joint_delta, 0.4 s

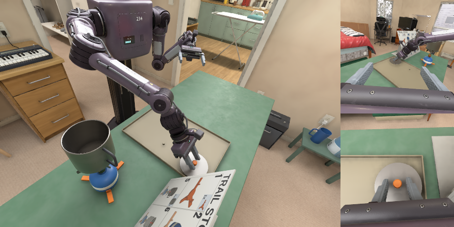R joints 90 21 -117 55 -34 1 -64, 760 -147 33, 57 17 -81, 28 -96 0, 40. L joints -7 2 36 144 -84 -11 -126, 430 155 247, 75 -65 -14, -65 -76 6, 110. Torso joints 672. Base. Camera 897 -468 575, -50 54 -67, 67 73 9

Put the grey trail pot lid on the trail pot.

R500498499497498501499460 B500500500
